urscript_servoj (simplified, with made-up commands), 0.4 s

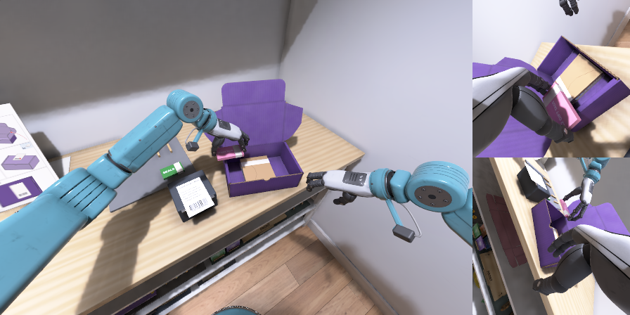R joints 12 59 -8 131 66 -60 -22, 431 -246 903, 27 -1 -96, 52 84 14, 60, tips 15 9 125, 21 84 126, 4 84 126. L joints 68 16 -50 80 62 -73 -32, 588 24 921, 20 4 -98, -25 97 -1, 87, tips 15 3 124, 21 -100 126, 4 -98 125. Torso joints 271. Base. Head 0 46. Camera 163 0 1326, 70 0 -72, 0 -100 0
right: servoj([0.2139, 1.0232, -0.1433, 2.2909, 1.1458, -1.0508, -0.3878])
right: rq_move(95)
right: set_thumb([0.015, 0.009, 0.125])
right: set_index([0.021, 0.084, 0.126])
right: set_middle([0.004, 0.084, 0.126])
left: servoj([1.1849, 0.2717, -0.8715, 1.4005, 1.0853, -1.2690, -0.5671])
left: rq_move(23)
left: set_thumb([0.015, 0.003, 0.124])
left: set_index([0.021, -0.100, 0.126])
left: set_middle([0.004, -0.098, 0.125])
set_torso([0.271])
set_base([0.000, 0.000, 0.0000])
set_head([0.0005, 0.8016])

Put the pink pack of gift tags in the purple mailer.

right: servoj([0.2143, 1.0241, -0.1414, 2.2927, 1.1480, -1.0511, -0.3868])
right: rq_move(96)
right: set_thumb([0.015, 0.009, 0.124])
left: servoj([1.3169, -0.0168, -0.9629, 1.0174, 1.0887, -1.1561, -0.6618])
left: rq_move(62)
left: set_thumb([0.015, -0.003, 0.125])
left: set_index([0.021, -0.098, 0.127])
left: set_middle([0.004, -0.094, 0.125])
set_base([0.000, 0.000, 0.0001])
